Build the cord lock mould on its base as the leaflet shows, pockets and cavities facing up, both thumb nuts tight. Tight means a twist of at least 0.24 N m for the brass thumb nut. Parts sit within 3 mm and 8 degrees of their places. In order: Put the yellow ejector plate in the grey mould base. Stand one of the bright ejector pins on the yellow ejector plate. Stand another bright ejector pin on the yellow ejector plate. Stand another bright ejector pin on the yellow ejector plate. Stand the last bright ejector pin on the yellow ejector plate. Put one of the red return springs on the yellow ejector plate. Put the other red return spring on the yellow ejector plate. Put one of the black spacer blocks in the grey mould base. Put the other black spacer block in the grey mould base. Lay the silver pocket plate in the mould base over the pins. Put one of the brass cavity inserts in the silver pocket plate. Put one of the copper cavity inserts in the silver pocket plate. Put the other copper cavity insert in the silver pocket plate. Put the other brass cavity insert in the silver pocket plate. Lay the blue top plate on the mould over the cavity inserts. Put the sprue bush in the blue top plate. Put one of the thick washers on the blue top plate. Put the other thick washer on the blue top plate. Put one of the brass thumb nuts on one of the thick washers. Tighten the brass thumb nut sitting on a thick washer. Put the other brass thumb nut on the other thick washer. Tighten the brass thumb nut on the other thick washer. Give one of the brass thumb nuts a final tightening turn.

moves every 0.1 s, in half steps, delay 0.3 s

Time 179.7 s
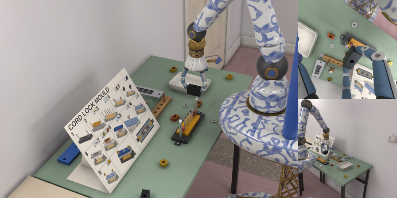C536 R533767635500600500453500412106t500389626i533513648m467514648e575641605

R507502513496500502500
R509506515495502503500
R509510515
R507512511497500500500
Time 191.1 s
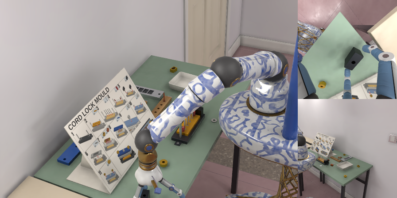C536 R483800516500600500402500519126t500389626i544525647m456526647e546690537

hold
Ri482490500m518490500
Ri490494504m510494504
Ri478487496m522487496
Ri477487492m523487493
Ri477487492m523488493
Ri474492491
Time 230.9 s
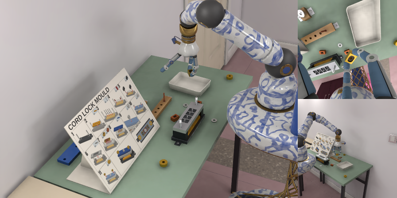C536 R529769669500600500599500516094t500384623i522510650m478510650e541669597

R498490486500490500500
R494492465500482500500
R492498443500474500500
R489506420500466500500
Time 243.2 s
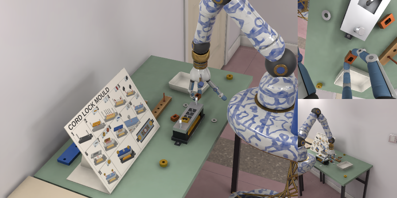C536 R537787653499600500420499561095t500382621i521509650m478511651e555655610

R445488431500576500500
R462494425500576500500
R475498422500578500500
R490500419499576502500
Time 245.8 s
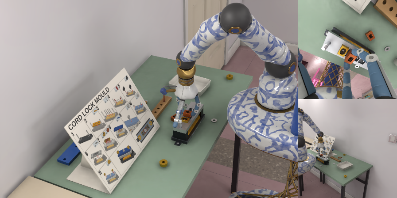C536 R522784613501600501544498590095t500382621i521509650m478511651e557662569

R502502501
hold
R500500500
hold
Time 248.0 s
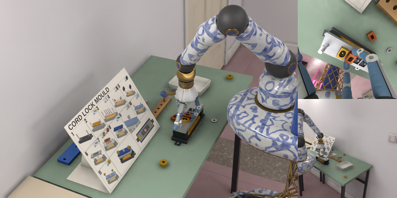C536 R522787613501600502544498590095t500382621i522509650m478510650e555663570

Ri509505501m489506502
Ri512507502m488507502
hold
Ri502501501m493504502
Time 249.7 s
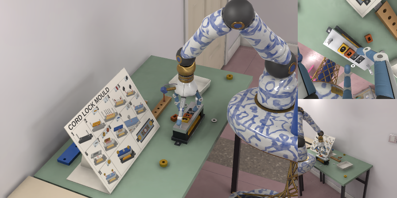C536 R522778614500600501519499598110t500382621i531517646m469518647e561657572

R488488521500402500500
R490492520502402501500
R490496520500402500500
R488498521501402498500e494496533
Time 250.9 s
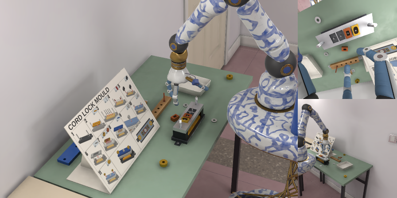C536 R514774627499600499408499460110t500382621i531517646m469518647e561651598

R488512521500402500500
R488514519500404500500e488512529
R488520519502404501500
R490528520502404501500
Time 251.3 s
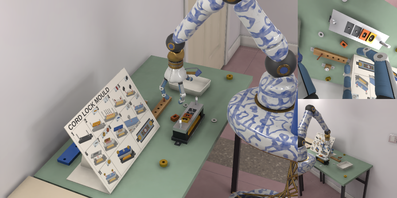C536 R512776631500600499458499409110t500382621i531517646m469518647e559652606

R491540518502408501500
R492550514502418501500
R494556511502434501500
R497554508500452500500
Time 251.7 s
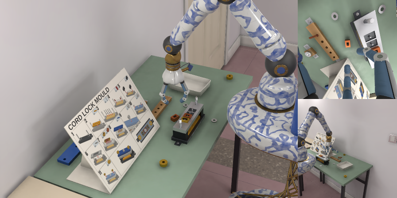C536 R510781634500600499519499402110t500382621i531517646m469518647e557655612

R499542502500470500500
R500528500502484501500
R502512501
hold
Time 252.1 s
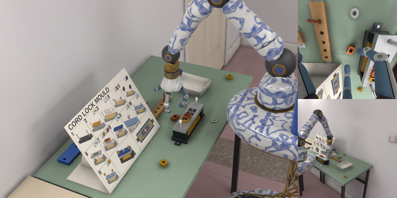C536 R508793636501600499561499421110t500382621i531517646m469518647e550663621

R500500500500500500500
hold
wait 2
R500506500500498500500
R499512502500496500500
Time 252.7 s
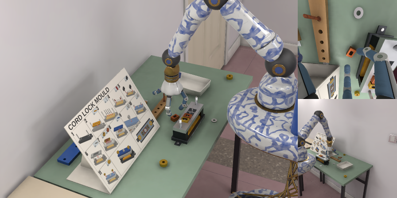C536 R509795636500600500563500423110t500382621i531517646m469518647e549664621

R497522500500496500500
R497528500
R500528500500498500500
R502524501
R500516500
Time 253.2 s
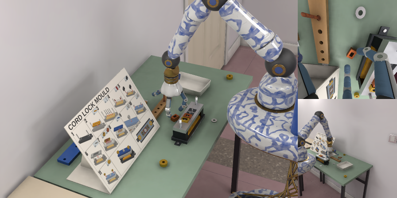C536 R508799636500600500565500424110t500382621i531517646m469518647e547667622

R500508500
hold
R500500500
hold
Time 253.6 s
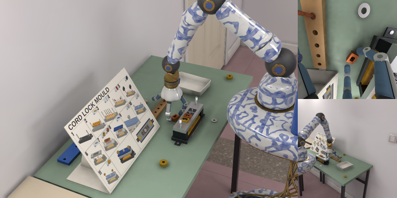C536 R508803636500600500566500425110t500382621i531517646m469518647e545669623

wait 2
Ri495497502m505497502
hold
Ri495497502m505497502
Ri495497501m505497501
Ri494497501m506497501
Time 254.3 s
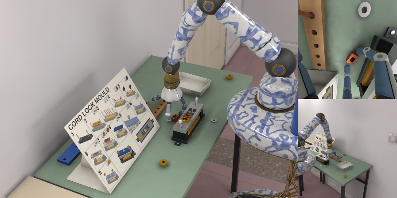C536 R508803636500600500566500425109t500382621i530517647m470517647e544669623

Ri493496500m507496500
Ri493496500m508496499
Ri492496499m509495498
Ri491496498m509496498
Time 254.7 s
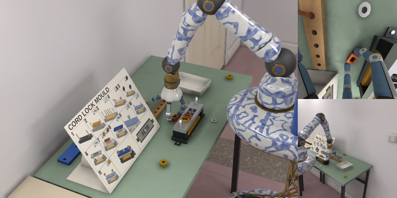C536 R508803636500600500566500425100t500382621i524514649m476514649e544669623

Ri491498498m509498498
hold
hold
R500490500
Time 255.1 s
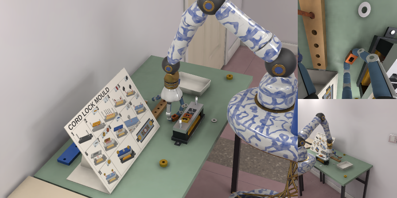C536 R508803636500600500566500425095t500382621i522510650m478510650e545669623

R500474500500504500500
R504450498500508500500e525466481
R506426495500514500500e538452474
R516412490500530500500e551442467
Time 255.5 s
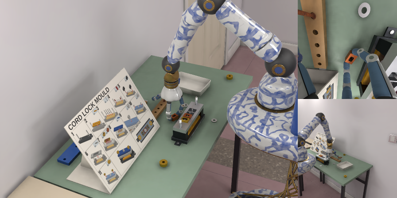C536 R508801636500600500565500424095t500382621i522510650m478510650e546668622

R526412483500548500500e558442459
R539434472498568499500e551450454
R547460466498582499500e541464454
R550484465498586499500e530476458
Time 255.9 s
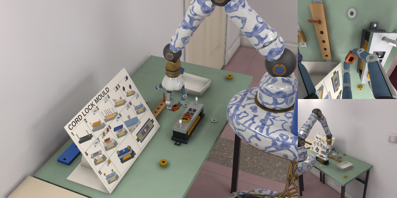C536 R511784634500600501547501412095t500382621i522510650m478510650e556656615

R549496467498584499500
R541500471498574499500
R533500477498560499500
R522500484500540500500
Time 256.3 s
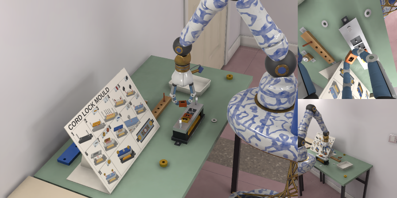C536 R522779627499600500487500401095t500382621i522510650m478510650e564650606

R515500491500526500500
R506500495500512497500
hold
hold
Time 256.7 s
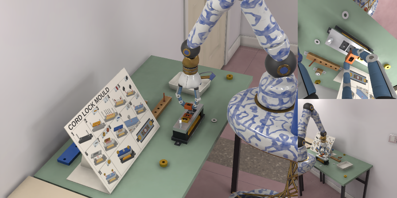C536 R527779623499600500457500410095t500382621i522510650m478510650e566648603

hold
hold
R503508502496500502500
R505516504493500502500
R503518505493500502500
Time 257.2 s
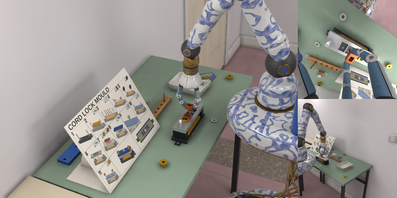C536 R527779623500600500454500411095t500382621i522510650m478510650e566648603

R500516503494498501500
R502512501
R502510501499500502500
R500508500
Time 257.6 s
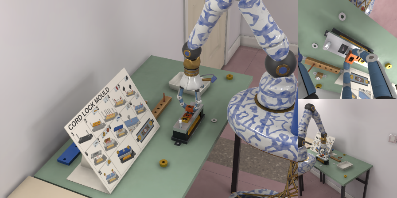C536 R528782624499600496454496411095t500382621i522510650m478510650e565649606

R500508500
R500508500
R500506500
hold
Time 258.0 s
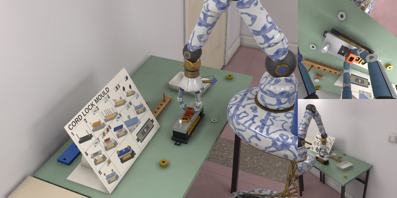C536 R528785624499600495454495411095t500382621i522510650m478510650e562651608

hold
hold
R502502501
R500506500
R500508500
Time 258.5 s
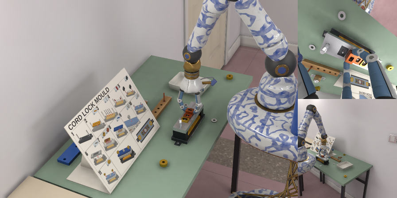C536 R528786624499600495454495411095t500382621i522510650m478510650e562651608

R500506500
hold
hold
R500502500
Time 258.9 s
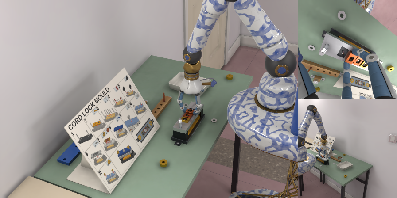C536 R528787624499600495454495411095t500382621i522510650m478510650e560652609

R500504500
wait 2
Ri507504500m493504500
Ri506503499m494503499
hold
Ri507504500m492504500
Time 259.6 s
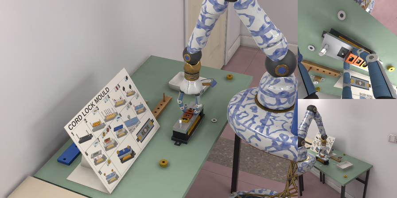C536 R528787624499600495454495411095t500382621i522510650m478510650e560652609

Ri510506501m490506501
Ri512508502m488508502
hold
R500502500i497499499m503499499
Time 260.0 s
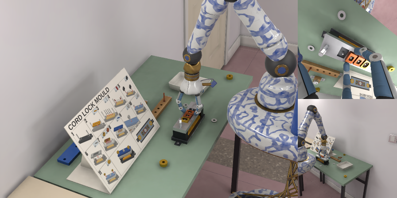C536 R528788624499600495454495411106t500382621i529514649m471514649e560652609

Ri496499498m505499498
Ri497500498m504500498
Ri499501498m502501498
Ri499500498m501500498
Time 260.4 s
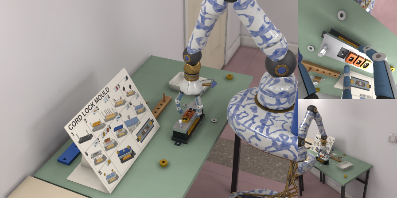C536 R528788624499600495454495411115t500382621i535518650m465518650e560652609

R500498500i498499498
R500490500
R500478503
R499464514500508500500
R498452532500514500500
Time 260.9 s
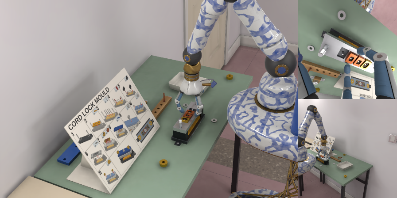C536 R528788624499600495454495411111t500382621i531518647m469518647e560652609

R494448559500520500500
R493448583501526498500
R491452602501530498500e506498515
R489460608501530498500
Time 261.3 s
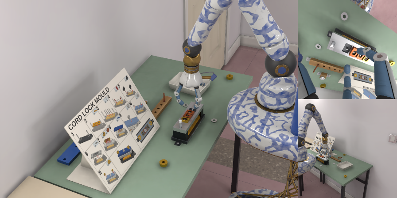C536 R527778630498600495446495416110t500382621i531517647m469518647e567648609

R489470611501530498500
R491480615503532500500
R491488615503532500500
R489498615503532500500
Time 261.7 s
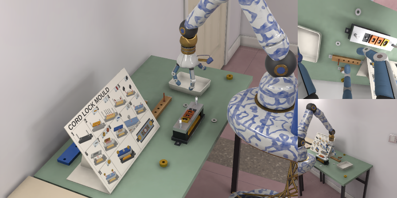C536 R525769653498600496429496430110t500382621i531517647m469518647e566649614

R489508615503534500500
R488518613503534500500
R490526607503534500500e457560555
R491534597503530500500
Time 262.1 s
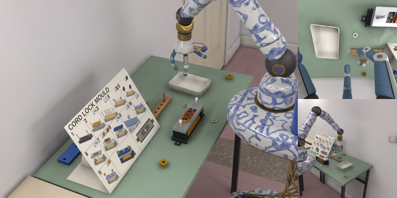C536 R523769678498600497414497449110t500382621i531517647m469518647e559656625

R491536579503524500500
R494532563503520500500
R495524542503514500500
R497514523503506500500
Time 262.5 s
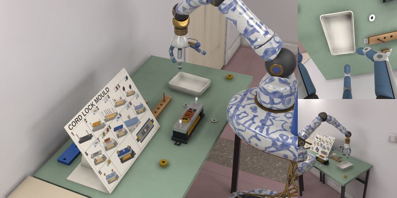C536 R521774697499600498405499468110t500382621i531517647m469518647e553666634

R499506512503502500500
hold
hold
hold
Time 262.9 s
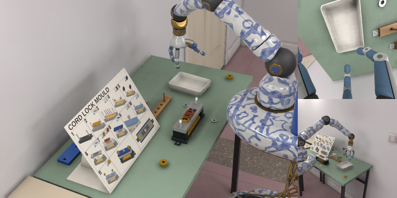C536 R521779705500600500403500476110t500382621i531517647m469518647e549675641

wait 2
B503505500
B508515500
B513526501
B517536501
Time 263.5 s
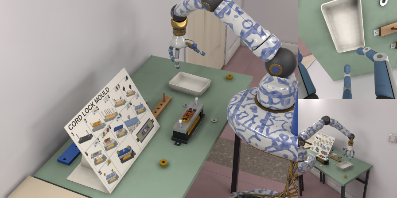C536 R520779705500600500403500476110t500382621i531517647m469518647e549675640

B522544501
B525551501
B527555501
B529558501
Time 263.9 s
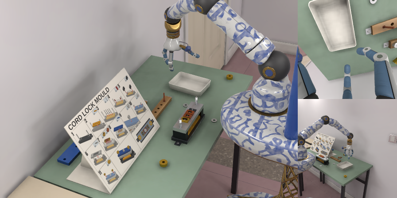C536 R511779699500600500403500476110t500382621i531517647m469518647e540675634

B530560501
B528557501
B527554501
B524550501
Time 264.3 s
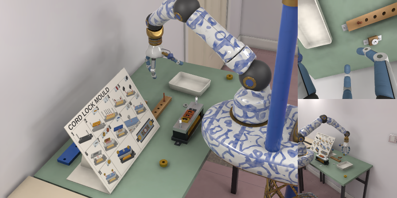C536 R487779681500600500403500475110t500382621i531517647m469518647e513675614

B521543501
B516533501
B512523501
B506512500
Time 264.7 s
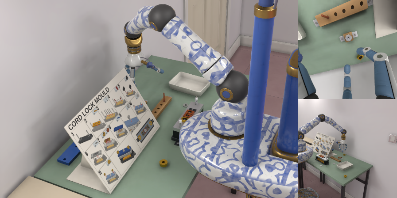C536 R466779665500600500403500475110t500382621i531517647m469518647e494675600

hold
hold
hold
hold
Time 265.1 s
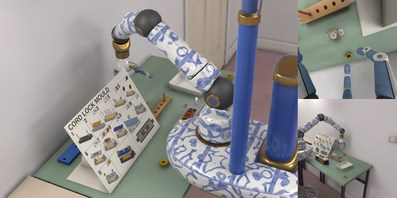C536 R458779660500600500403500475110t500382621i531517647m469518647e488675596

hold
hold
R496498505
R490500513
